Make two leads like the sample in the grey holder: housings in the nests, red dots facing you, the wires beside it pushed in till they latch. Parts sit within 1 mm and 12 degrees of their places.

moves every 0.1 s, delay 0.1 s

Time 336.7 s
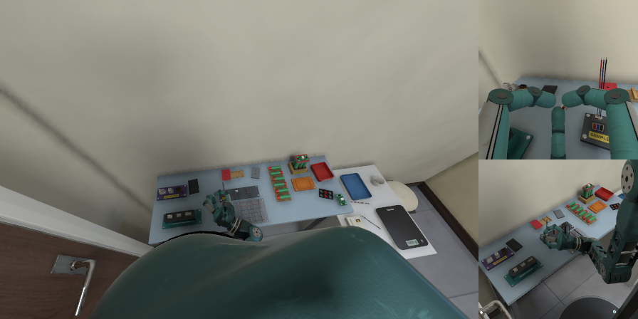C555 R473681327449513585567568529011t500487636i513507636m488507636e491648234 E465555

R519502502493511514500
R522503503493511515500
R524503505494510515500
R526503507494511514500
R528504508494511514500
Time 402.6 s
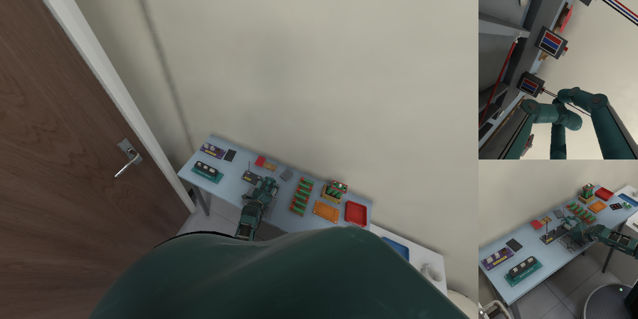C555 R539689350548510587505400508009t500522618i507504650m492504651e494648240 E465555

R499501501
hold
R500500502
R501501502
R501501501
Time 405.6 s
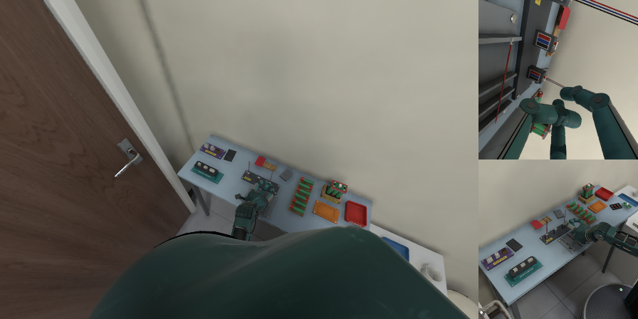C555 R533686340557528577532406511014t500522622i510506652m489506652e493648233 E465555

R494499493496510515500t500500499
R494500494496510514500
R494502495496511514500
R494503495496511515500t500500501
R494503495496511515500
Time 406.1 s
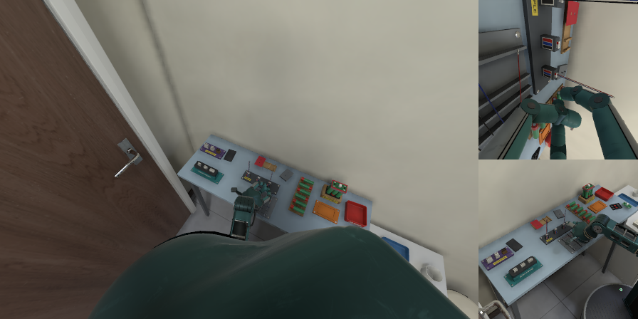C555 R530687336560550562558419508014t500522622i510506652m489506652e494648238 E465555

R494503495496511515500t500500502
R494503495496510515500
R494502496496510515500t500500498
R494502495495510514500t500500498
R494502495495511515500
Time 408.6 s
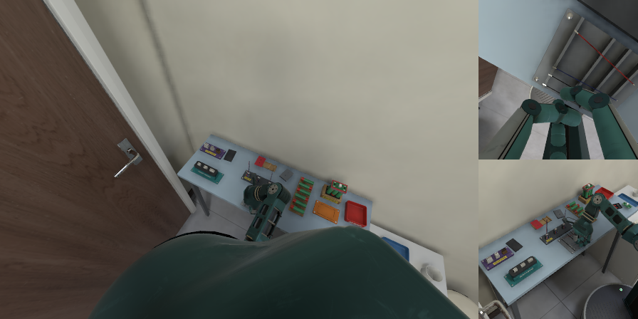C555 R514697322491599505587511453014t500522623i510506652m489506652e502647254 E465555

hold
R500502500t500500501
R500505500t500500502
R500506500
R500505500
R500505500t500500498
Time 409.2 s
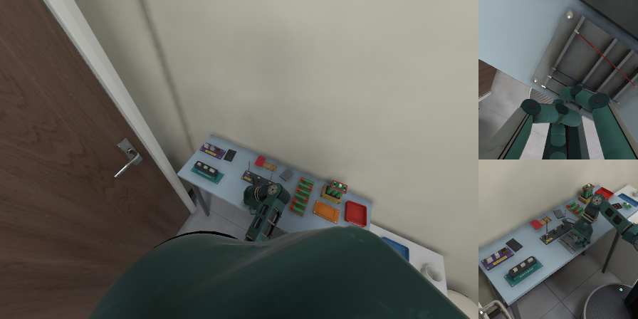C555 R514699322491599505588511453014t500522624i510506652m489506652e502647254 E465555

R500505500t500500499
R500505500t500500499
R500504500
R500502500t500500501
Rt500499502m500500501
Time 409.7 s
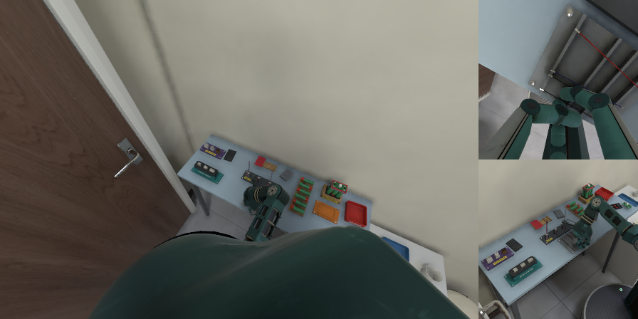C555 R515701322491599505588511453014t500523623i510506652m490506652e502647254 E465555

Ri501501501
Rt500500498
Rt500500498i502501501
R500502500m498501501
Ri503502501
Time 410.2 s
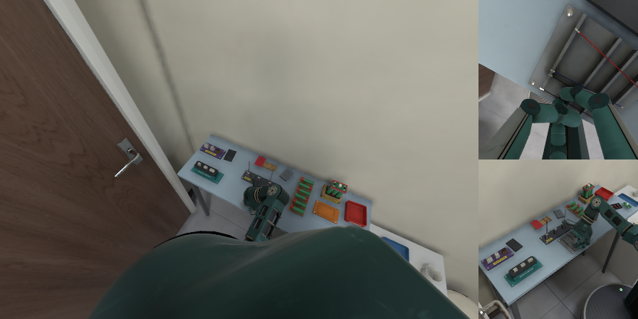C555 R515701322491599505588510453014t500522622i510506652m490506652e502647254 E465555

hold
hold
hold
Rt500501499i495497499m506496497
Ri493496496m507496496
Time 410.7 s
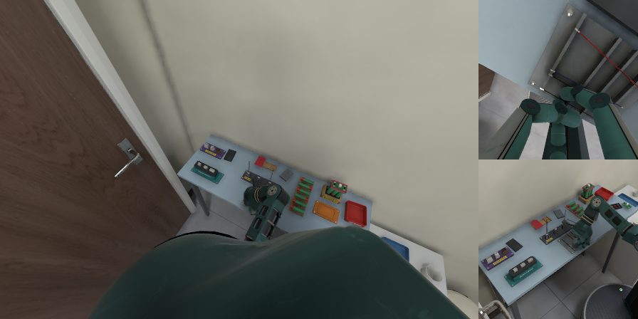C555 R515701322491599505588511453014t500522622i511506652m490506652e502647254 E465555

hold
Rt500500501i496498498
Rt500499502
Rt500500501i497499499
Rt500499500
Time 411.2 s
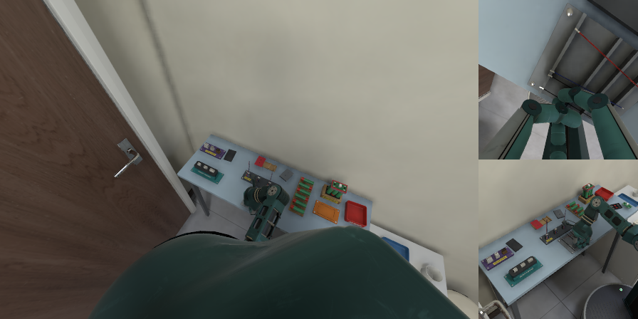C555 R515701322491599505588511453009t500522623i508504651m493504650e502647254 E465555

Rt500499500m504498498
Rm505497497
Rt500500499
hold
hold
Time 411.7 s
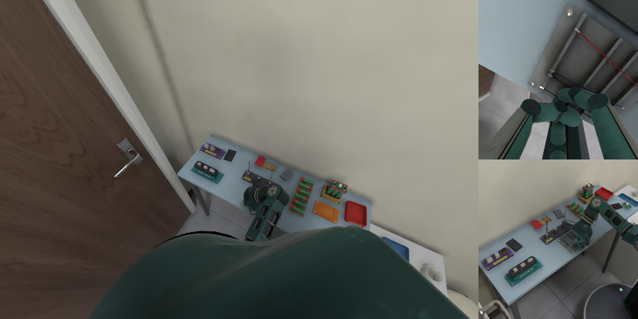C555 R515701322491599505588511453009t500521623i508505651m494504650e502647254 E465555

R500499500t500500499
R500493500500499499500i498499499m504498498
R501486501500498498500t500501499
R503485503501496494500t500500499
R504487505503493490500t500499500
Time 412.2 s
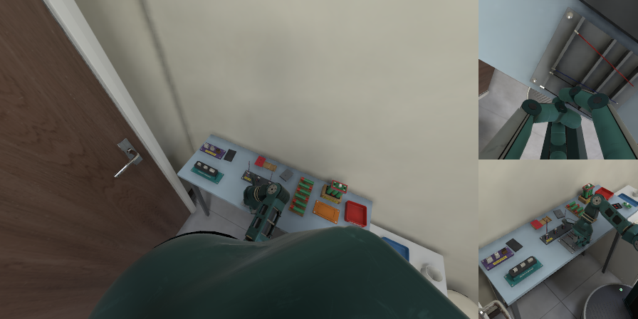C555 R515697322495600506589507456009t500522621i509505651m494503650e502647254 E465555

R505490506504490487500
R506491507504489486500t500499500
R506493507503489486500
R506495506503489485500
R506496506504489485500
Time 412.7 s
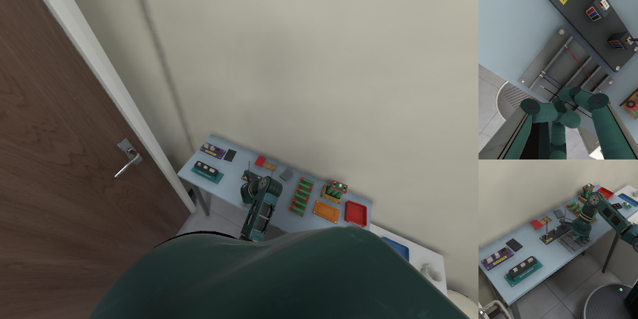C555 R519692326519597514595485474008t500521620i509505651m494503650e500647254 E465555

R505497506504489485500
R505499505504489486500
R505500505504490486500
R506501505504490485500
R506501505504489485500
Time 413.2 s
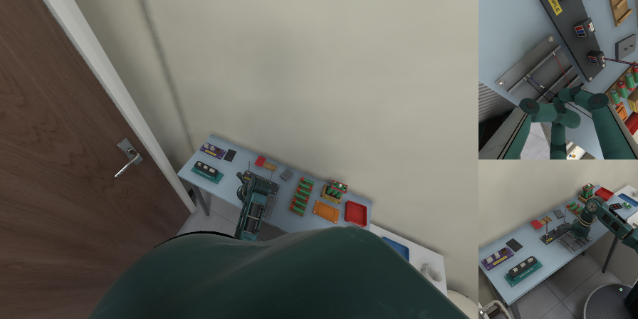C555 R522691329539589525592463489008t500521620i509505651m494503650e498647251 E465555

R506500505504489485500
R505499505504489486500
R506498505504489486500
R506498506504489486500
R506498505503489486500
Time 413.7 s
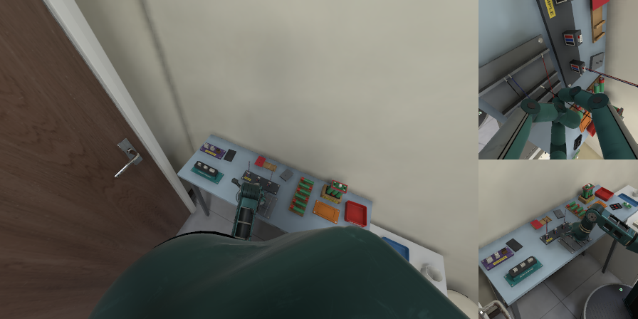C555 R527690333555572543578437505008t500521620i509505651m494503650e495648245 E465555

R507497505503489485500
R507496505504489485500
R506496505504489486500
R506495505503489486500
R506495505503489485500
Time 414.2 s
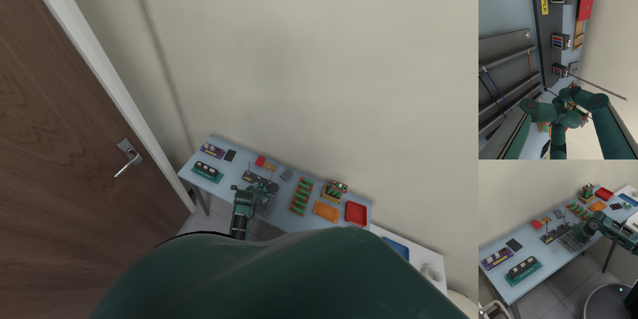C555 R530688336561552559556418515008t500521620i509505651m494503650e494648240 E465555

R506494506503489485500
R506494505503489485500
R506494505503489486500
R506494505503489486500
R506496506503489485500
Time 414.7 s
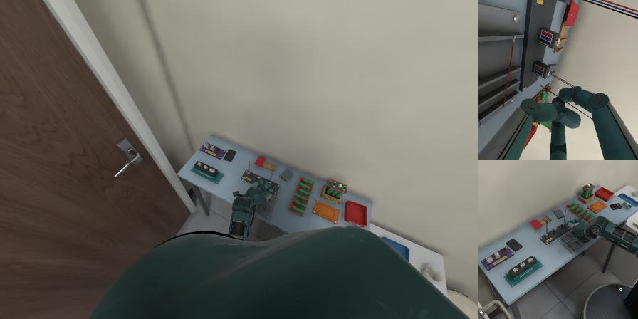C555 R534684340559532575528406518008t500521620i509505651m494503650e493648235 E465555

R507498506503490485500
R507501507503490486500
R507504508503491488500
R507506510502493490500
R508508513501495493500
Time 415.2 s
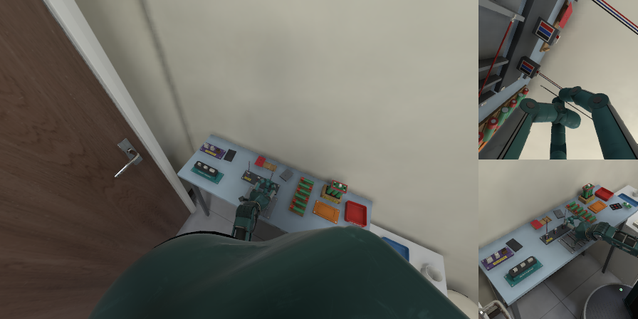C555 R537684344550514585501401516008t500521620i509505651m494503650e493648235 E465555

R508507513
R507505511500500499500
R504502507
R501501502500500500500
hold
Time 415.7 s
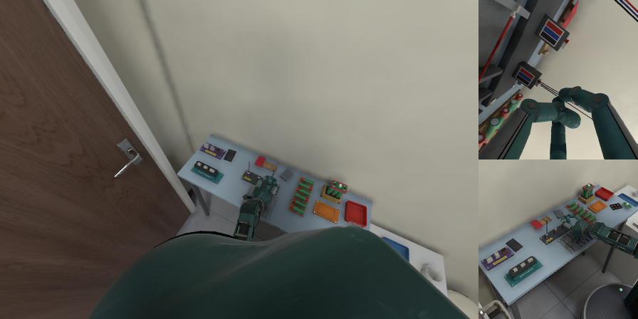C555 R540687349549512586497401515008t500521620i509505651m494503650e494648240 E465555

hold
hold
hold
hold
R499500500500499497500
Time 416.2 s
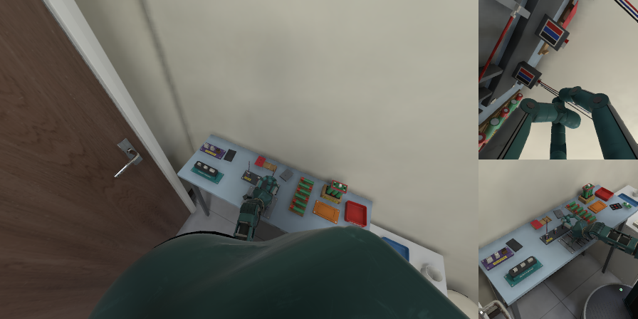C555 R540687349549512586497401516008t500521620i509505651m494503650e494648240 E465555

R499500500500499495500
hold
hold
R500500500
hold
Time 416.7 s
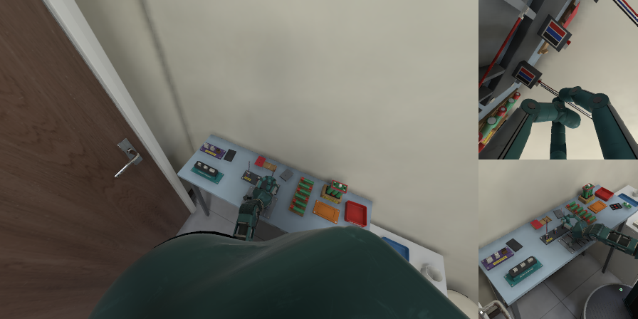C555 R540687349548510587493401516008t500521620i509505651m494503650e494648240 E465555

hold
R500501499
hold
hold
hold
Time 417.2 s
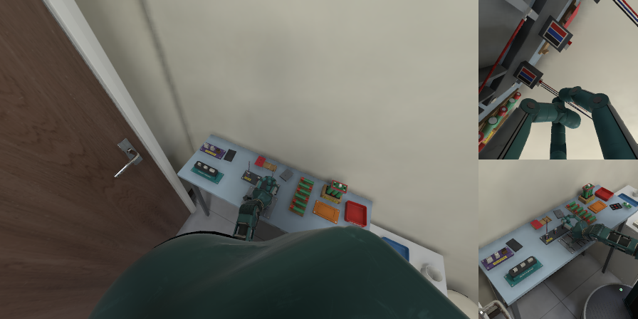C555 R540687349548510587493401515008t500521620i509505651m494503650e494648239 E465555

hold
hold
hold
R500501500
R500502500
hold
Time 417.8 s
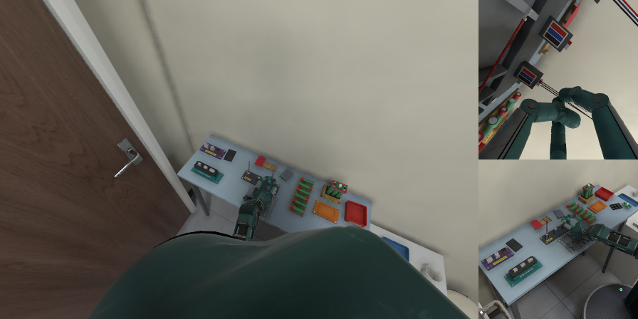C555 R540687349548510587493401515008t500521620i509505651m494503650e494648239 E465555

hold
R499500499
R497500499
R496501499
R497500500
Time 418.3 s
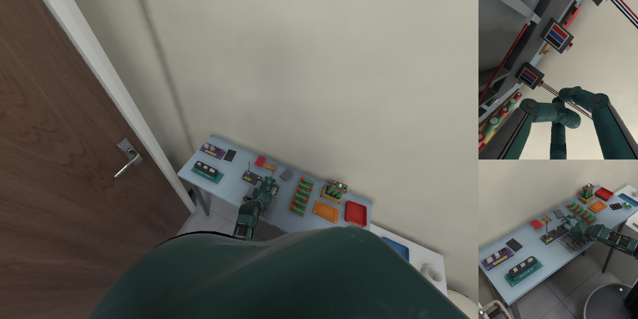C555 R539688349549510587493401515008t500521620i509505651m494503650e494648239 E465555

R498500500
hold
hold
R501500500
R502500500
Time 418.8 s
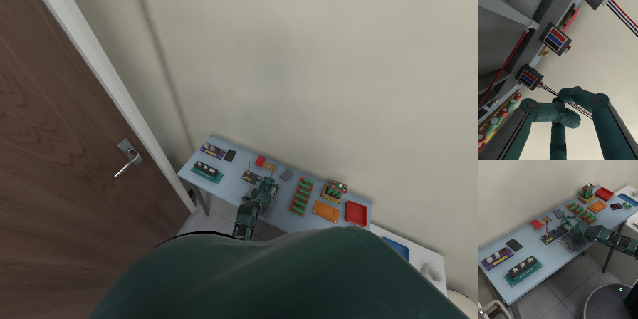C555 R538688349548510587493401516008t500521620i509505651m494503650e494648239 E465555

R503500501
R503500501
hold
R501500500
hold
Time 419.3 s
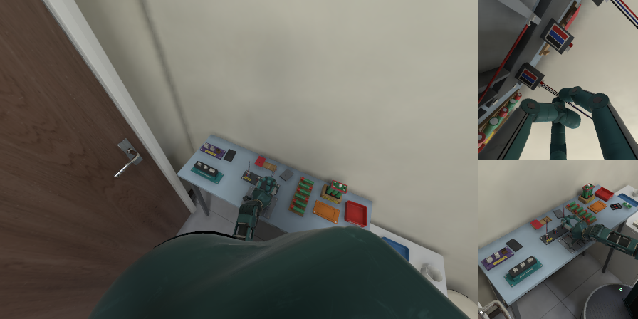C555 R539688349548510587493401515008t500521620i509505651m494503650e494648239 E465555

hold
hold
R500501500
hold
hold
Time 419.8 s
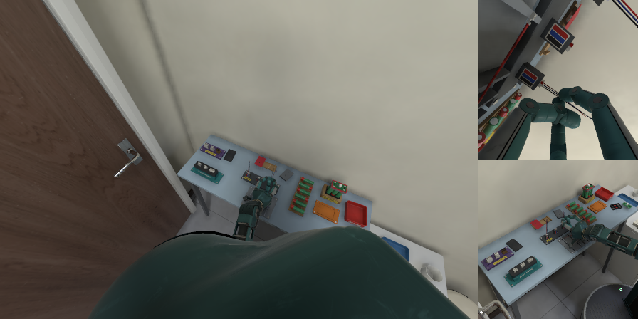C555 R539688349548510587493401515008t500521620i509505651m494503650e494648240 E465555

hold
hold
R501501500
hold
R501501500
hold
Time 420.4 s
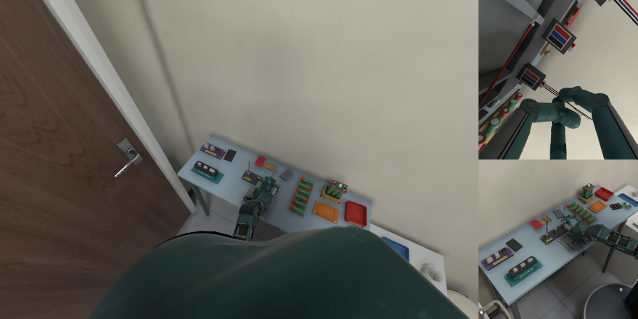C555 R540688349548510587493401515008t500521620i509505651m494503650e494648240 E465555

R500501500
R500501500
hold
hold
R500501500
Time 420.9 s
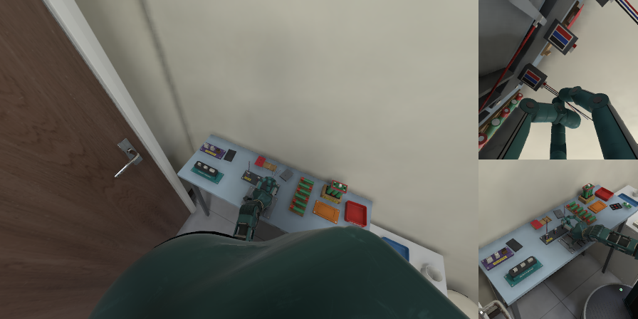C555 R540689349549510587493401515008t500521620i509505651m494503650e494648240 E465555

R500502500
R500502500
hold
R501502500
hold
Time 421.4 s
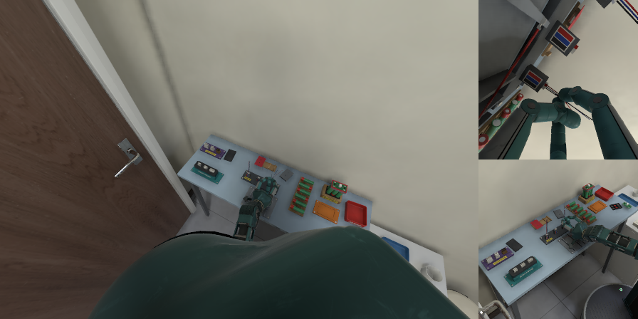C555 R540689349548510587493401515009t500521620i509505651m494503650e494648240 E465555

R501501501
hold
R501501501
R501501500
hold
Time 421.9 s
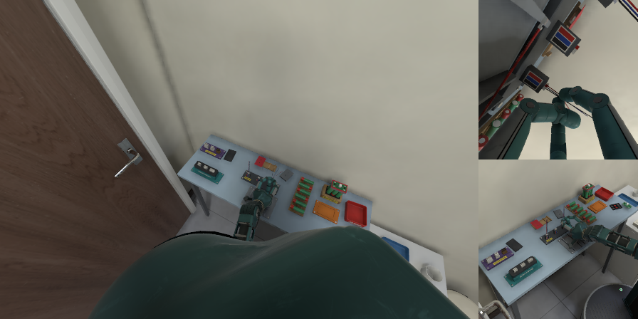C555 R540689349548510587493401515009t500521620i509505652m494503650e494648241 E465555

R500501499
R499501498
R499501498
hold
R499501500
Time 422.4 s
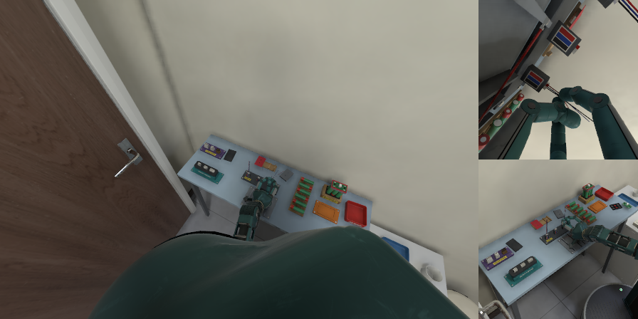C555 R540690349549510587493401515008t500521620i509505652m495503650e494648240 E465555

R499501501
R500501502
hold
R501501502
R501501501
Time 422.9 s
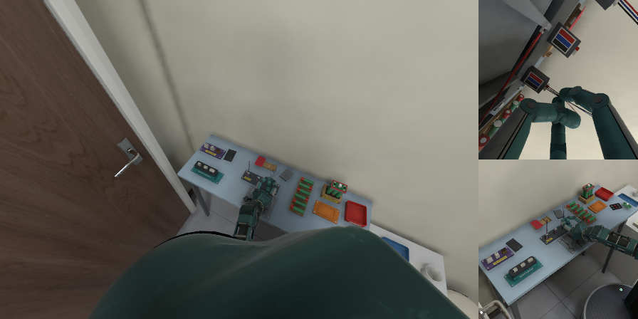C555 R540690349548510587493401516008t500521620i509505652m495503650e494648240 E465555

hold
R501500499t500502498
Rt500501498m503498498
Rt500500499
Rm503498498
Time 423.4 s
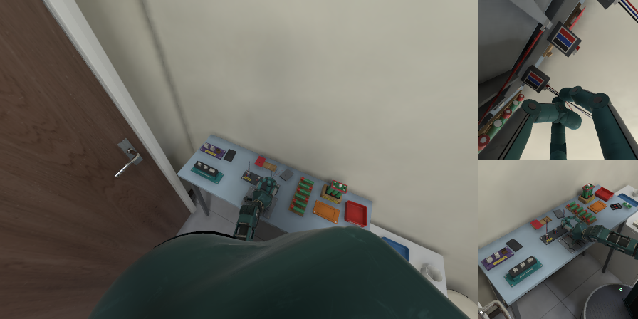C555 R540690349548510587493401516009t500522619i509505652m495503650e494648240 E465555

R500500500t500500499
hold
Rt500501498
Ri502501500m496502502
Rt500501500
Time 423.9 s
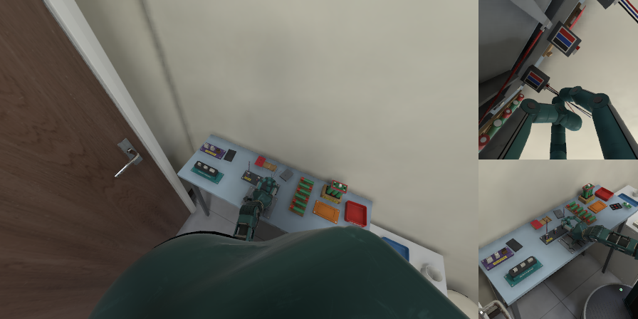C555 R540690349548510587493401516008t500522617i509505652m496502649e494648240 E465555

Rt500500501i502501500m496502502
Rt500500502i502501500m496502501
Rt500500501m497502501
Rt500499500i499500500
Rt500499500
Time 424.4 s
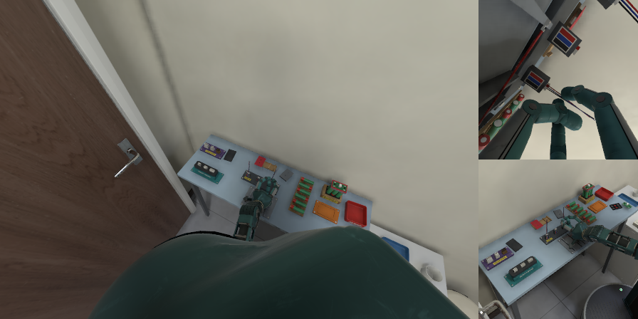C555 R540690349548510587493401516015t500522619i512507652m490506651e494648240 E465555

hold
Rt500500499
hold
hold
hold
hold
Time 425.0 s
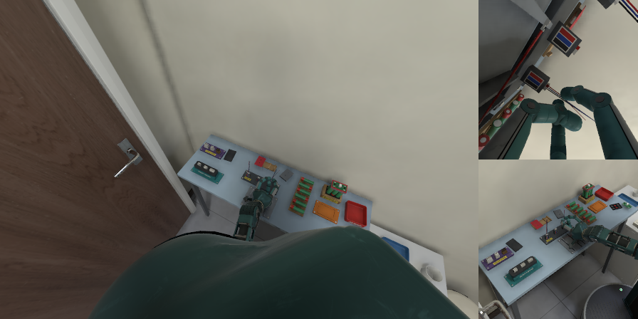C555 R540690349548510587493401515014t500522617i511506652m490506652e494648240 E465555

Rt500501501
R499500498t500501502
R497500495t500500502
R496500494t500500503
R497499493t500500503
R496498492t500500503
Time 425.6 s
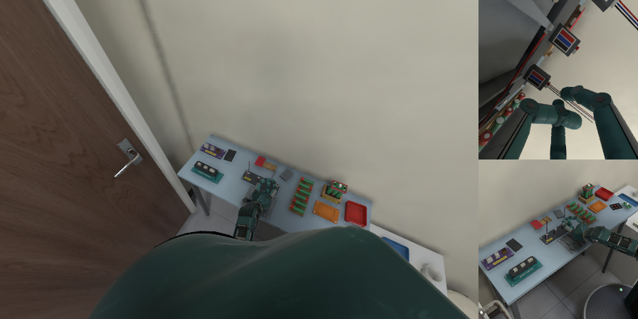C555 R539689346548510587493401516015t500522621i511506652m490506652e493648238 E465555

R495498491i500500501m500500501
R497498495t500500499
Rt500500499
R500500500
hold
Rt500500501
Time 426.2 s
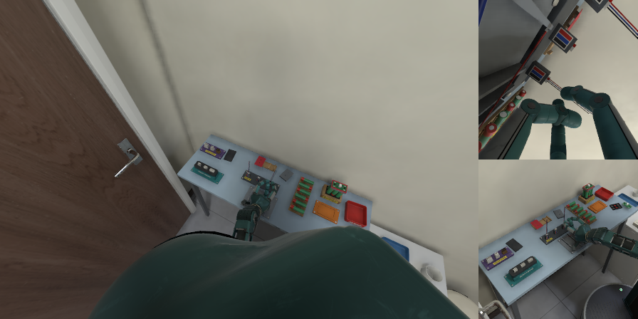C555 R537689344548510587493401516015t500522622i511506653m490506653e493648235 E465555

Rt500500502
hold
Rt500500499
R500500500500500501500t500499500
R498499500503500507500t500500499
R496497500506500512500
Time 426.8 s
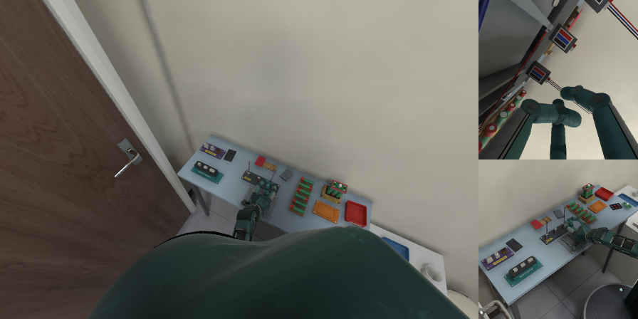C555 R537689344548511587495401515015t500522623i511506653m490506653e492648235 E465555

R497497500505500509500t500500501
Rt500500502
hold
Rt500500499
Rt500499500i502501500m498501500
Rt500500499
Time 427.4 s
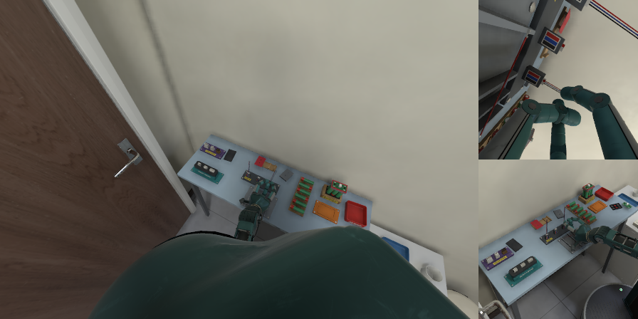C555 R536688344547511587505401510016t500522624i512507653m489506653e492648234 E465555

Ri502501500m498501500
Ri502501500m498501500
Rt500500501m498501500
hold
Rt500500499
Rt500500499
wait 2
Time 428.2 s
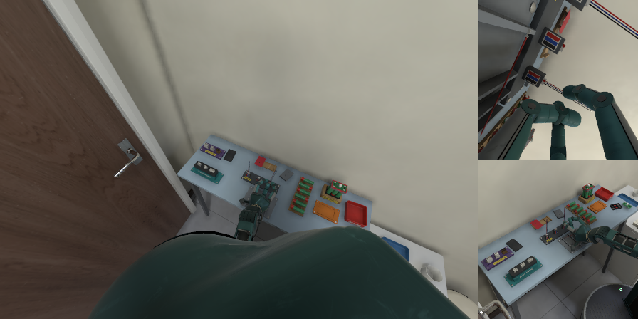C555 R536688344547511587505401510020t500522623i514508653m486508653e492648234 E465555

R502500502t500500501
R504500505t500500502
R505500507t500500501
R504500507t500500499
R504500506t500499500
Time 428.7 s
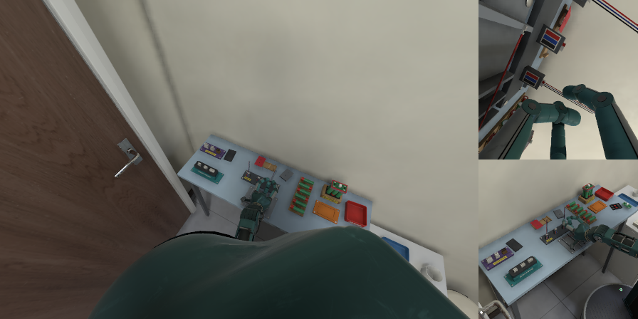C555 R538688346547511587505401509020t500522624i514508653m486508653e493648236 E465555

R504500506t500500499
R504500506
R504500506
R503500504t500500501
hold
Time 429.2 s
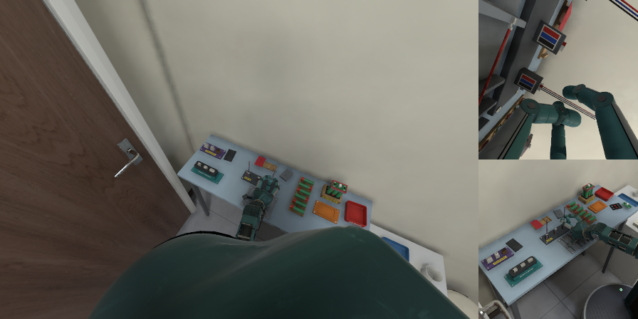C555 R540688350547511588505401510020t500522623i514508653m486508653e494648240 E465555

Rt500500499
Rt500500499
Ri498499500m502499500
Ri495497498m505497498
Rt500500501
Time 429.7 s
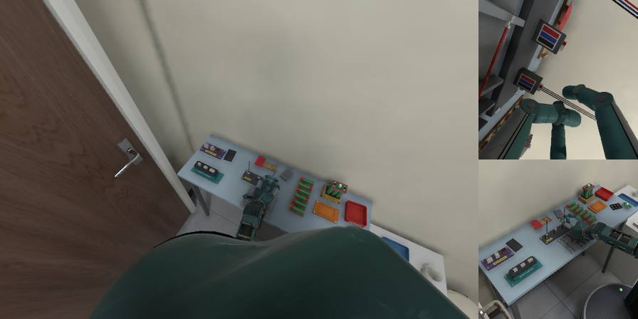C555 R540688350547511587505401510017t500522623i512507652m488507652e494648240 E465555

Ri495497498m505497498
Ri496498498m504498498
Rt500500499i496498498m504498498
Ri496498498m504498498
Ri496497497m504497497
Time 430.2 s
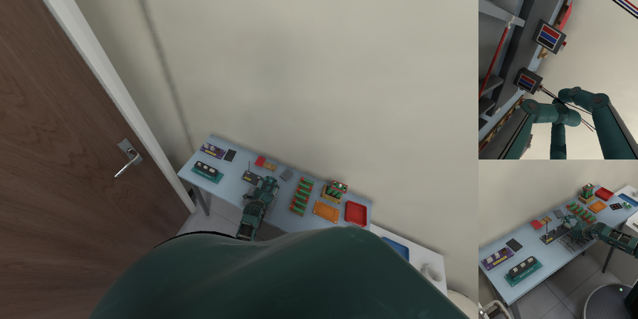C555 R540688350547511587505401510009t500522623i507504650m493504650e494648240 E465555

Rt500500499
Rt500499500i496498498m504498498
Rt500498501
Rt500499500
Rm503498499
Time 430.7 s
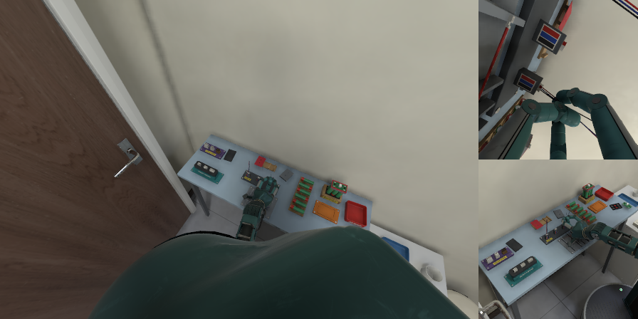C555 R540688350547511587505401510004t500521623i505503649m496502648e494648240 E465555

hold
Rt500501499
Rt500501498
Ri504502502m496502502
Rt500501498
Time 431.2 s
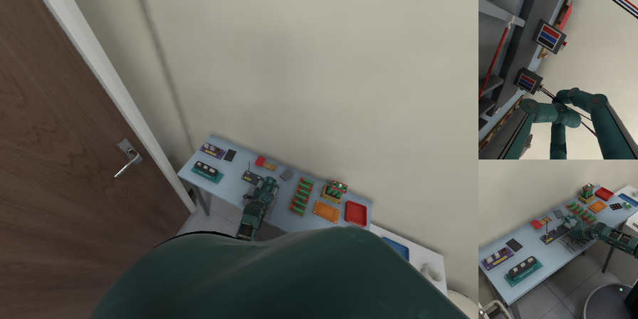C555 R540688350547511587505401510005t500522621i505503649m496502649e494648240 E465555

Ri504502502
Rt500499500i503502501m497502501
Ri503502501m497502501
Ri503502501m497502501
Rt500500499i503502501m497502501
